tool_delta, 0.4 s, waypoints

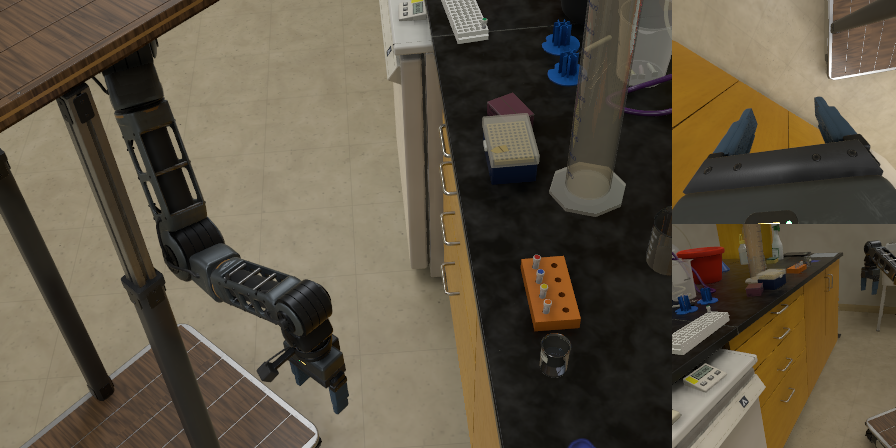R -147 1318 880, 2 100 -2, -72 3 69, 82. Camera 2118, -7 72 69, 100 9 0

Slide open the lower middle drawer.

R361550560535502490445
